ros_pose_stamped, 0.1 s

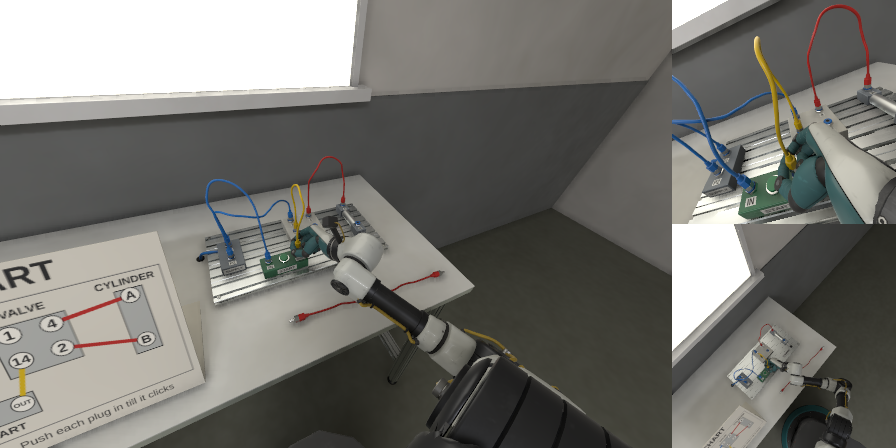R 529 -307 64, 51 67 -54, 79 -62 -2, 0, tips 18 41 106, 19 50 107, 7 45 62, -10 43 56, -22 42 51. Base. Head -41 36. Camera 111 -62 565, 55 -53 -65, -65 -76 7
pose: {position: {x: 0.5294, y: -0.3075, z: 0.0643}, orientation: {x: -0.792, y: -0.380, z: -0.426, w: 0.217}}
gripper: {position: 0.0000}
thumb: {thumb_x: 0.0183, thumb_y: 0.0410, thumb_z: 0.1064}
index: {index_x: 0.0194, index_y: 0.0502, index_z: 0.1073}
middle: {middle_x: 0.0065, middle_y: 0.0451, middle_z: 0.0616}
ring: {ring_x: -0.0100, ring_y: 0.0432, ring_z: 0.0558}
little: {little_x: -0.0216, little_y: 0.0416, little_z: 0.0512}
base: {forward: 0.0000, left: 0.0000, turn_left: 0.000}
head: {pan: -0.715, tilt: 0.620}

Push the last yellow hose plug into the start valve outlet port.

pose: {position: {x: 0.5295, y: -0.3072, z: 0.0640}, orientation: {x: -0.792, y: -0.379, z: -0.426, w: 0.218}}
gripper: {position: 0.0001}
thumb: {thumb_x: 0.0214, thumb_y: 0.0626, thumb_z: 0.0898}
index: {index_x: 0.0240, index_y: 0.0318, index_z: 0.0920}
middle: {middle_x: 0.0066, middle_y: 0.0445, middle_z: 0.0633}
ring: {ring_x: -0.0104, ring_y: 0.0428, ring_z: 0.0557}
little: {little_x: -0.0212, little_y: 0.0416, little_z: 0.0512}
base: {forward: 0.0001, left: 0.0000, turn_left: 0.000}
